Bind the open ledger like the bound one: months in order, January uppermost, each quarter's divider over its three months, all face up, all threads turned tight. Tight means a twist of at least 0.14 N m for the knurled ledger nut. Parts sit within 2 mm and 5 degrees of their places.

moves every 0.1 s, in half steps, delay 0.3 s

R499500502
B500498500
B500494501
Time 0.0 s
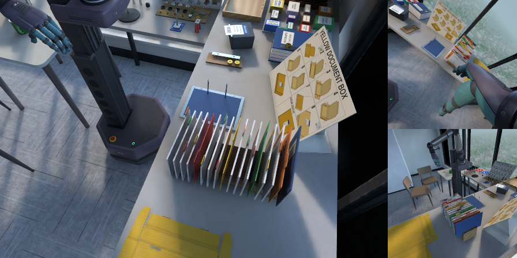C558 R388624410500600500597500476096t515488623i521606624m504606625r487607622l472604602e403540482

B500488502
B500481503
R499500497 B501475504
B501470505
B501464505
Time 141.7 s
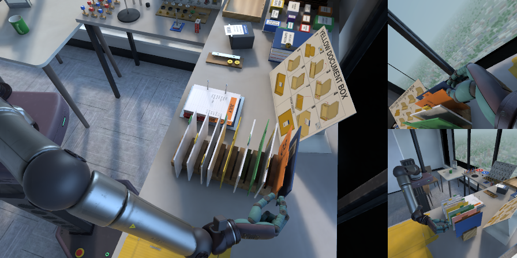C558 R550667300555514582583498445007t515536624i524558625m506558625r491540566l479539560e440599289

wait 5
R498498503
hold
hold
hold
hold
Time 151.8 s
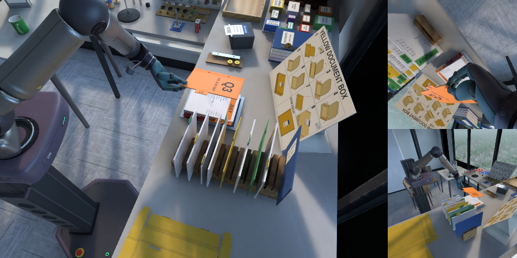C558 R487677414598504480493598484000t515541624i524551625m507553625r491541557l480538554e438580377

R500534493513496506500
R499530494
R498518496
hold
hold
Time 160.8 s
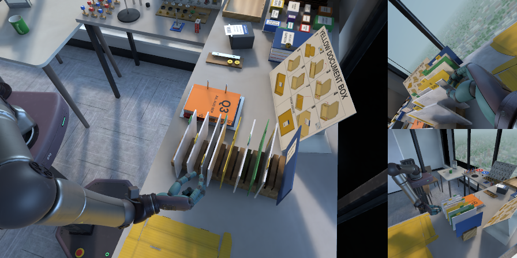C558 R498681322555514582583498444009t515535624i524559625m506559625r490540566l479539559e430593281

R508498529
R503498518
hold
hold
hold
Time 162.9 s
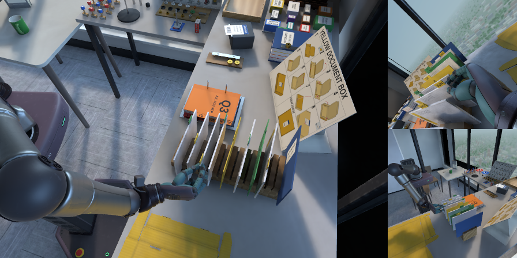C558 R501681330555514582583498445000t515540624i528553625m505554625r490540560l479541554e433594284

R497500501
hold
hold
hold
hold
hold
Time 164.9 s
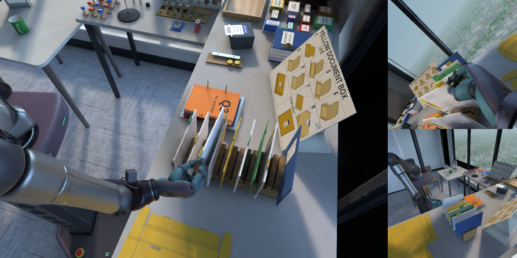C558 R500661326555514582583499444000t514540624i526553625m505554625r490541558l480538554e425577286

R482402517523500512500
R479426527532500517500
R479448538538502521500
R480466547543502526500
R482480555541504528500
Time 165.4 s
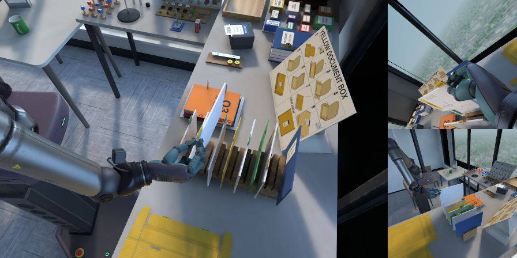C558 R498637328555510583583507445000t514540624i526553625m505554625r490541558l480538554e410555297

R486490560541504528500
R489498564540506530500
R489504566540508530500
R490508569539508531500
R492512573539510531500
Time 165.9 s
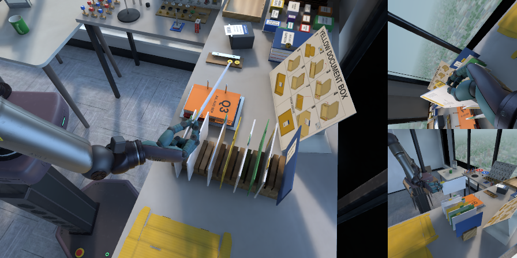C558 R495631338556497583577537449000t514540624i526553625m505554625r490541558l480538554e403548304

R494516574538512533500
R494518578537514532500
R494522578536516534500
R492526582534518533500
R492528585534520533500
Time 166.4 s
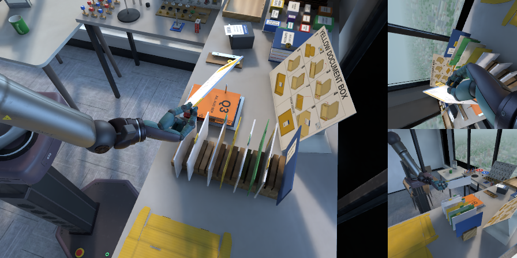C558 R495633352563488576563566458000t514540624i526553624m505554625r490541558l480538554e404546308

R493530587532522532500
R495534588529526532500
R494538590528528531500
R493542595527532529500
R492546596524536526500
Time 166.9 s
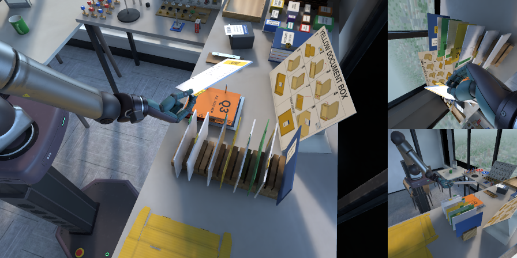C558 R495638368576487564540586469000t514539624i525552624m505554624r490541558l480538554e409546316

R492550596523538524500e558526600
R488554596520542522500e561536603
R487558593517544518500
R484562591515546514500
R484566587514548508500
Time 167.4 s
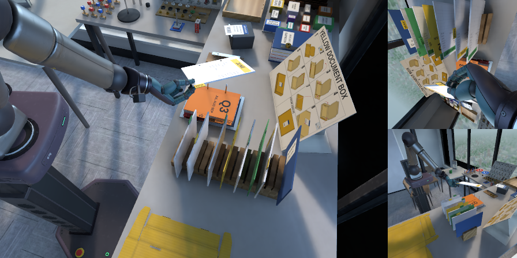C558 R495648387590493543517596479000t514539624i525552624m505554625r490541558l480538554e420549331

R480568582512550503500
R477572575510550499500
R472576568508550495500
R469578558506548490500
R467574546505542489500
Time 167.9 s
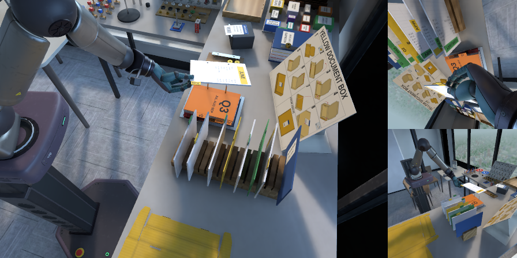C558 R493661404599497511504599485000t514539624i525552624m505554625r490541558l480538554e434562353

R468566532503534488500
R477544519
hold
hold
hold
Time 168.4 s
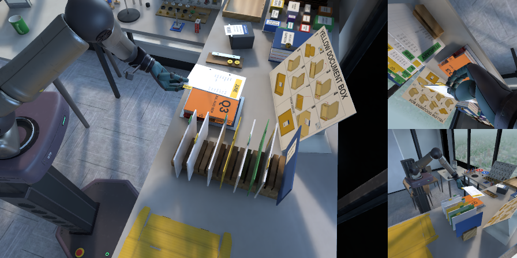C558 R488675414598492481506599487000t514539624i525552624m505554625r490541558l480538554e441582374

hold
hold
hold
hold
R498498496
hold
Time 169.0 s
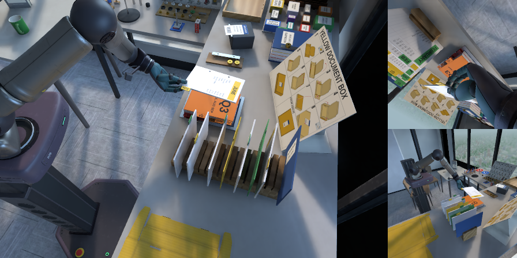C558 R487677414597491479506599487000t514539624i525552624m505554625r490541558l480538554e441586378

hold
R498508492501496498500
R499520490503492499500
R500532486504490500500
R500538488506490499500
R499536490503492499500
R497530493
R498518496
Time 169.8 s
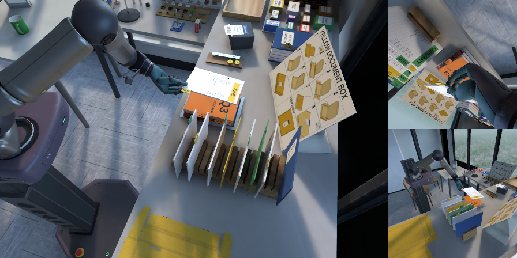C558 R487680413598491482507599489000t514539624i525552624m505554625r490541558l480538554e442587377

hold
hold
R499500497501500498500
hold
hold
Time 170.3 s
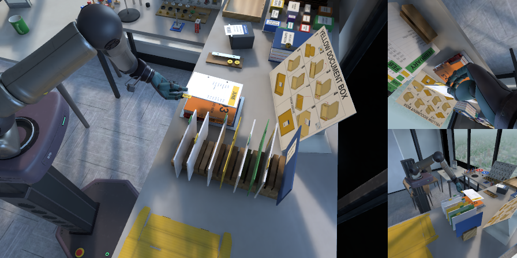C558 R487686413599492485507599490000t514539624i525552624m505554625r490541558l480538554e443590377

R497500498
R497502501501498498500
R497508501
R498512499
R497514498
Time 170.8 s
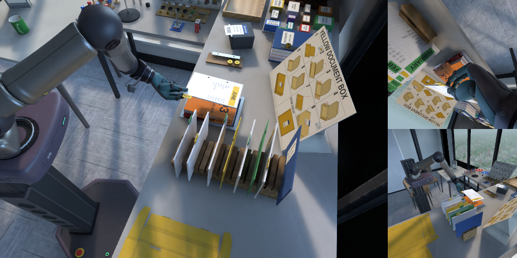C558 R487686412599492485507599490000t514539624i525552624m505554625r490541558l480538554e443590377

R497516498
R498516499
R499520497
R499528497
R497536498500500500500
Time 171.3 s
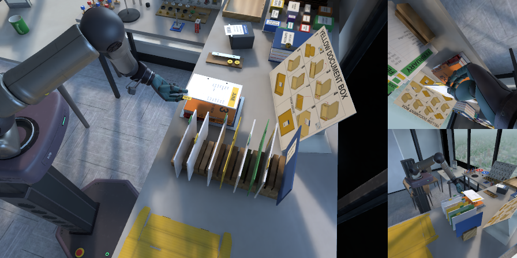C558 R487689413599491486507599491000t514539624i525552624m505554625r490541558l480538554e444592378

R497540498499500506500
R497538498494502513500
R498528499488504523500
R497520498483506532500
R497514498480508537500
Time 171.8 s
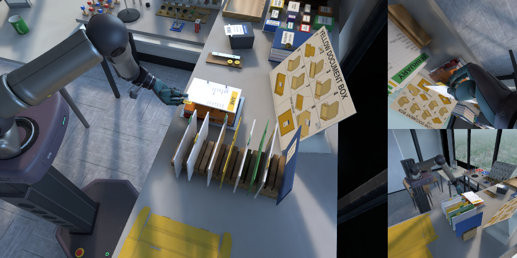C558 R487696413599493486506599490000t514539624i525552624m505553624r490541558l480538554e445597380

R497512498477508540500
R496510500479508538500
R496508500483506534500
R496504500488504523500
hold
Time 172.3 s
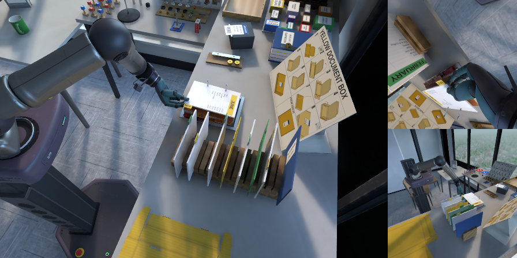C558 R487701413597513481483596478000t516539624i526554625m505551624r490541558l480538554e446599378

hold
hold
R498500496499500502500
hold
hold
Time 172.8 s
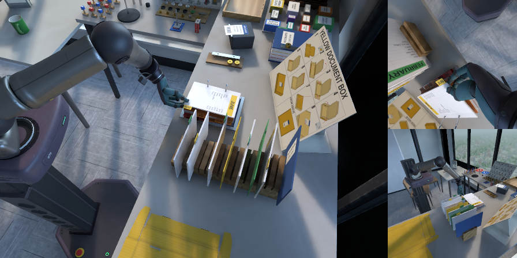C558 R487702413595524478470591473000t517539624i526555625m505551624r490541558l480538554e447600376

R497496498t502529486i495485494m500488493l500500501
R495494497t500511496i498495498m500496498l500500501
R488492500t500499500i500501500m500501500l501500500
R480490502t500497500i500503500m500503500l501500500
R464492508t500496500i501504500m499504500
R454492514t499495500i500505500m500507500r500499502l500500502
R461496514t499496500i499504499r500499506
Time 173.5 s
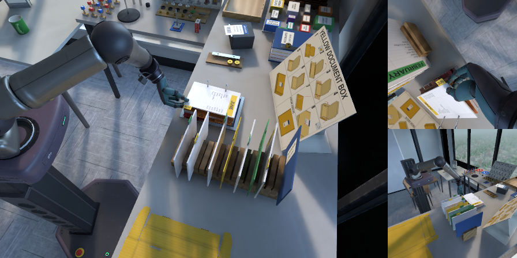C558 R487702413594525478470591472003t517537625i526557626m505553625r490541558l480538554e447600376

Rt499498500i497501499m501504500l500501504
Rt499500500i498499500l500500503
Rr500500502l500500503
Rr500500502
hold
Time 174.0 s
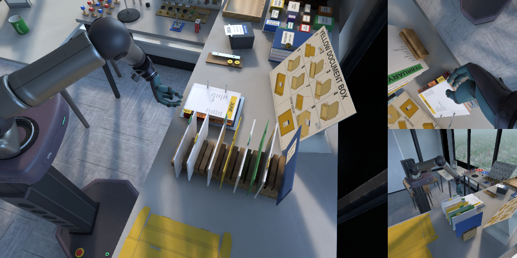C558 R480701415594525478470591472014t516532624i525562625m506560625r491540563l479539557e446599379

R499492497m500501500r499500502
R505470496499492497500t500506498i499498499m500498499r499500500
R512440491499482494500t500502500i500498500m501498500r500500501
R523406486495468490500t500506498i499497499m500498499r500501499l500501499
R533380478492456486500t501512496i499494498m500495498r500500497l500500498
R539364468491448480500t500498501i500501501m500501501r500500501l500500501
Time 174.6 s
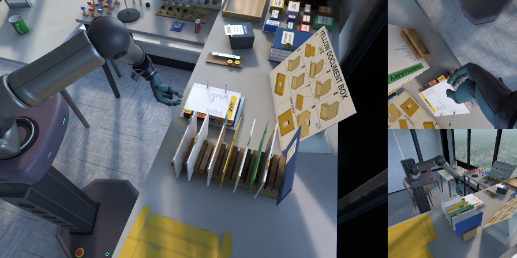C558 R481699415595524480471591471010t515535624i524560625m506560624r490540566l479539559e446598378

R544358459490444478500t500501500i500500501m500499500r500500501l501500500
R547358447488444474500t501506498i500497499m500497499r500501498l500501498
R549362436486446473500t500496501i500501500m500501501r500500501l500500501
R553370422485448472500l500500501
R556378410484450469500r500500502
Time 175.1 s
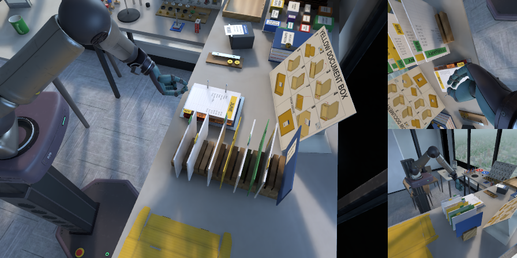C558 R488674411599513510492592461003t515540623i523558625m506558624r490540565l479539559e442578367

R559388398482452468500
R559400386481454467500
R559414374479456466500
R558426364477458465500
R558442357475460464500
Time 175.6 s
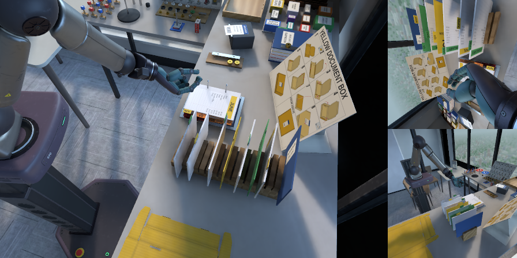C558 R499651398591497541523586455008t515536624i523559625m506559625r490540566l479539559e429556346

R558454350473464464500
R557470347471466463500e491522386
R555482346468468464500
R554496345466470465500
R552506344464472463500
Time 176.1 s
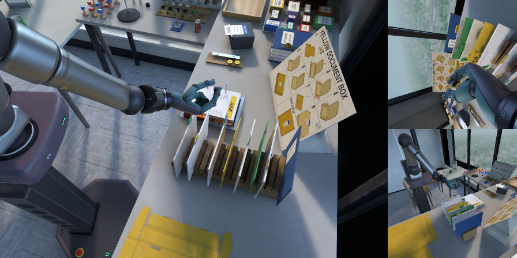C558 R512635370572485568558567453009t515535624i523559625m506559625r490540566l479539559e421551324

R552518344463474465500
R550530347459476468500
R548542351456478468500e531574435
R546552357452480471500
R546566364453484473500
